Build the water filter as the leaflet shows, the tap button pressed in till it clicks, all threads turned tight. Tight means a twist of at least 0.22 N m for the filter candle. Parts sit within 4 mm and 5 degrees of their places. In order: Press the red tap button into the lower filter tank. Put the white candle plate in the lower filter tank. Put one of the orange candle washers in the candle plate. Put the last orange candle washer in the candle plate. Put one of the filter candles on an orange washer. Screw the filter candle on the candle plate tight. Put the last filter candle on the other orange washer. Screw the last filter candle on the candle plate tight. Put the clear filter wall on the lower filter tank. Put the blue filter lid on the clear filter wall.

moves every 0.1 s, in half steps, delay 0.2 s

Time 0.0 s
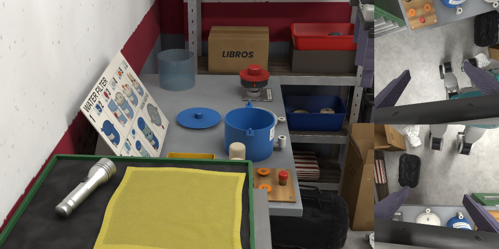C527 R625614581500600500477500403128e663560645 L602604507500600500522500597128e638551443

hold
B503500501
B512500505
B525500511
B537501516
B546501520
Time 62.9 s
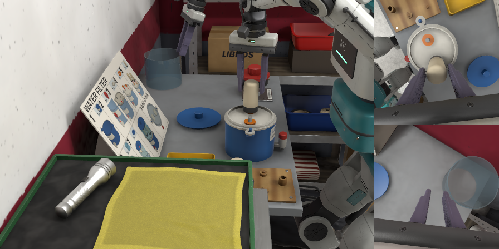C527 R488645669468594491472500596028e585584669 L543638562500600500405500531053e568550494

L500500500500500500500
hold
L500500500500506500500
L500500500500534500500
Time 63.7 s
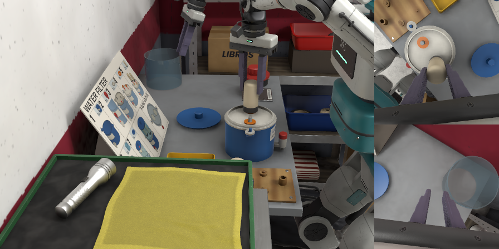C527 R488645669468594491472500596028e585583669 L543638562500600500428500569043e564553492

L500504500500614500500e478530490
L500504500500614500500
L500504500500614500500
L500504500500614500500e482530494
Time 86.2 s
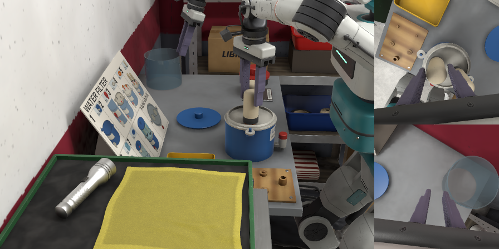C527 R488645669467594491472500596028e585583669 L540637544500600500434500575053e564555474

L500500500500476500500
L500500500500494500500
hold
L500500500500506500500
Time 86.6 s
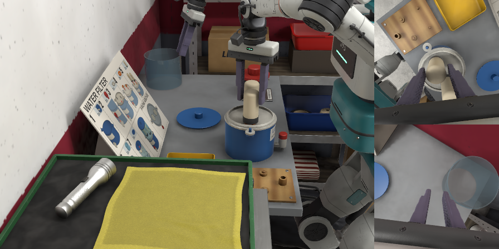C527 R488645669468594491472500596028e585584669 L540638544500600500413500549043e565553475

L500500500500534500500
L500500500500566500500
L500500500500592500500e482526490
L500500500500608500500
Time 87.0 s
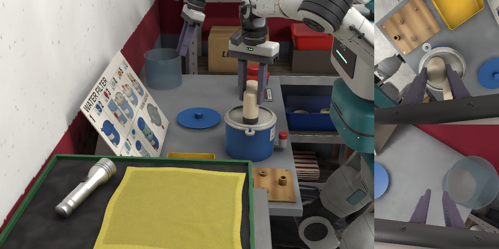C527 R488645669468594491472500596028e585584669 L540638544500600500423500563043e563556474

L500500500500612500500e482530490
L500500500500612500500
L500500500500614500500e484528492
L500500500500614500500
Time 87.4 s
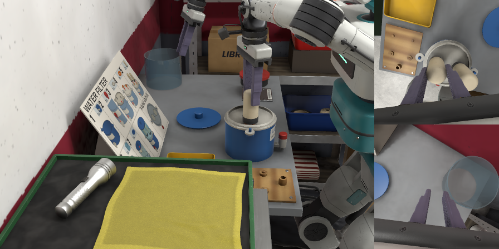C527 R488645669468594491472500596028e585584669 L540638544500600500492500600043e559562472

L500500500500614500500
L500500500500614500500e488526496
L500500500500614500500
L500500500500614500500e490522498
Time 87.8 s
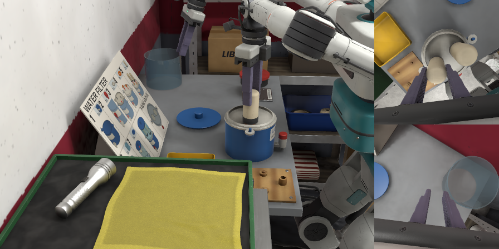C527 R488645669468594491472500596028e585584669 L540638544500600500572500570043e556569471

L500500500500614500500
L500500500500614500500
L500500500500614500500e492522500
L500500502500614500500
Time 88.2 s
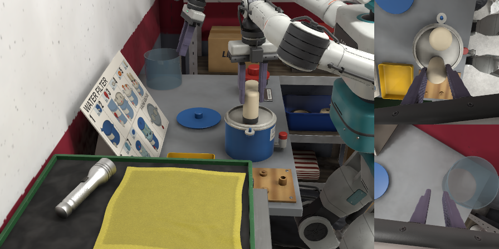C527 R488645669468594491472500596028e585583669 L540638544500600500599500490043e554575470

L502500502500614500500e492520500
L502500500500614500500
L500500500500614500500e494518500
L500500500500614500500
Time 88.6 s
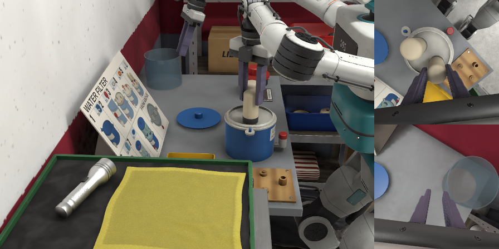C527 R488645669468594491472500596028e585583669 L540638544500600500556500417043e552579471

L500500500500612500500
L500500500500608500500e496516500
L500500500500582500500
L500500500500552500500
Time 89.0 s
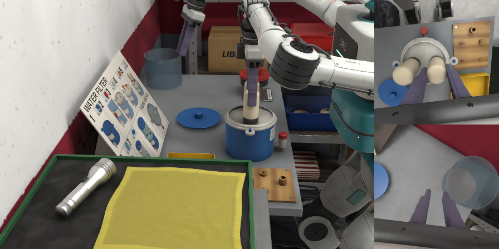C527 R488645669468594491472500596028e585583669 L540638544500600500474500403043e551583471

L500500500500526500500
hold
hold
L500500500500500500510
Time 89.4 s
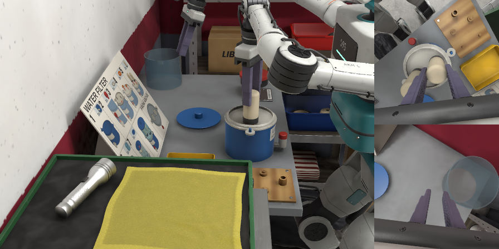C527 R488645669468594491472500596028e585583669 L540638544500600500443500418043e550585471

hold
hold
hold
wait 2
L500500500500494500500
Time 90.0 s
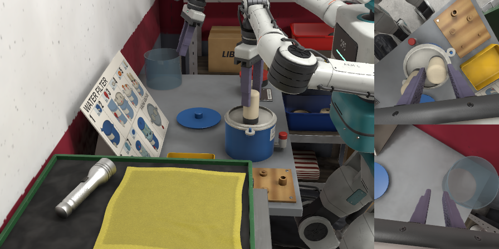C527 R488645669468594491472500596028e585583669 L540638544500600500443500418053e550585471

L500500500500468500500
L500500500500438500500e504486496
L500500500500414500500
L500500500500400500500
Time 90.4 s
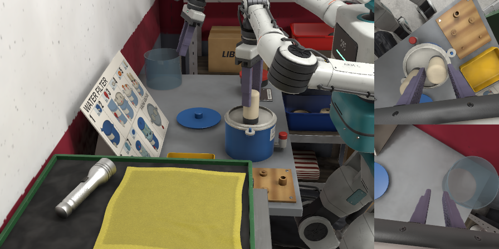C527 R488645669468594491472500596028e585583669 L540638544500600500458500409053e551583471

L500500500500394500500e506482496
L500500500500392500500
L500498500500392500500
L500500500500392500500e508478498
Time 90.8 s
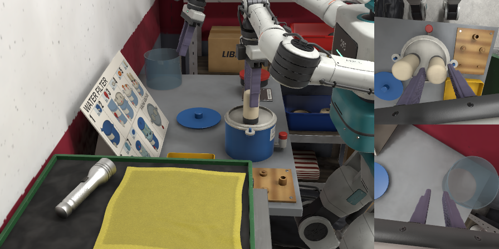C527 R488645669468594491472500596028e585583669 L540638544500600500532500405053e552580471

L500500500500392500500
L500500500500394500500
L500500500500394500500e508478500
L500500500500392500500
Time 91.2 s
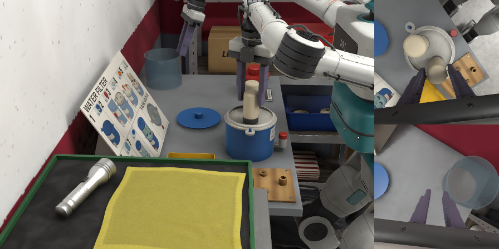C527 R488645669468594491472500596028e585584669 L540638544500600500591500460053e553575471

L500498500500392500500e510474500
L502500500500394500500
L500500500500394500500e512474502
L500500500500394500500
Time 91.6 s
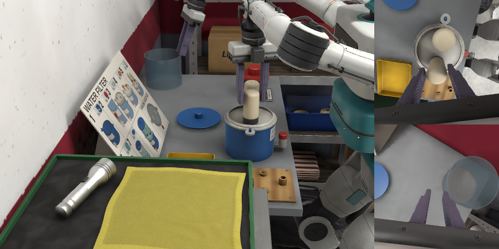C527 R488645669468594491472500596028e585583669 L540638544500600500592500540053e555570471

L500500500500392500500
L500500500502392500500e514472504
L500500500502394500500
L500498500500394500500
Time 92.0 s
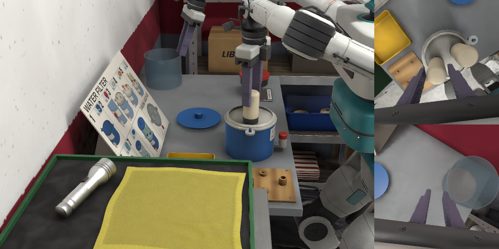C527 R488645669468594491472500596028e585583669 L540638544500600500534500594053e558564472

L500500500500392500500e518470510
L500500500500392500500
L500500500500394500500e520470510
L500500500500398500500
